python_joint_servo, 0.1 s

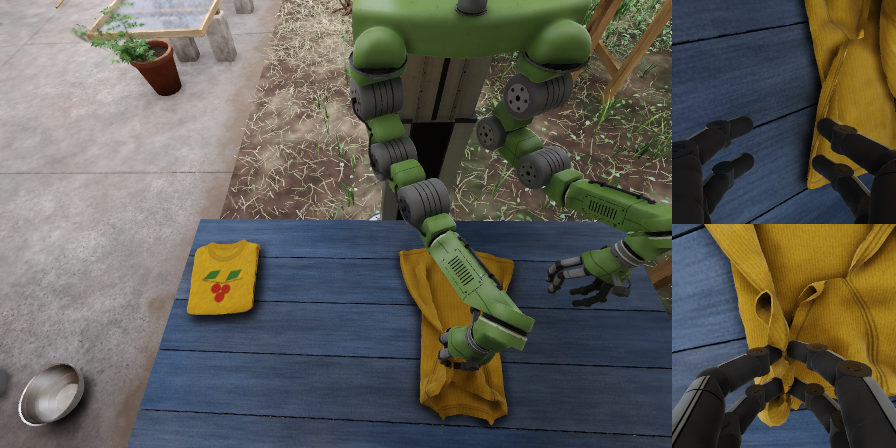R joints -21 49 36 17 40 -130 -11, 649 -11 894, 1 -13 -99, 21 97 -13, 0, tips 18 -7 147, 18 9 148, -18 8 148, -18 -8 148. L joints 26 -18 97 38 97 -158 129, 489 276 928, 15 -40 -91, -32 -89 34, 53, tips 19 35 146, 18 -34 147, -18 -35 147, -18 34 147. Torso joints 622. Base. Camera 837 -229 1750, -55 -8 -83, -5 100 -6
right.servo_j([-0.371, 0.856, 0.626, 0.294, 0.693, -2.273, -0.191])
right.gripper.move(0.000)
right.move_thumb(0.018, -0.007, 0.147)
right.move_index(0.018, 0.009, 0.148)
right.move_middle(-0.018, 0.008, 0.148)
right.move_ring(-0.018, -0.008, 0.148)
left.servo_j([0.447, -0.310, 1.689, 0.665, 1.689, -2.755, 2.248])
left.gripper.move(0.053)
left.move_thumb(0.019, 0.035, 0.146)
left.move_index(0.018, -0.034, 0.147)
left.move_middle(-0.018, -0.035, 0.147)
left.move_ring(-0.018, 0.034, 0.147)
torso.move(0.622)
base.move(0.000, 0.000, 0.000)

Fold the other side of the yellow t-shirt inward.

right.servo_j([-0.392, 0.867, 0.588, 0.301, 0.658, -2.227, -0.170])
right.move_thumb(0.018, 0.021, 0.130)
right.move_index(0.018, -0.032, 0.120)
right.move_middle(-0.018, -0.032, 0.120)
right.move_ring(-0.018, 0.031, 0.120)
left.gripper.move(0.054)
left.move_thumb(0.019, 0.036, 0.146)
left.move_index(0.018, -0.035, 0.147)
left.move_middle(-0.018, -0.034, 0.147)
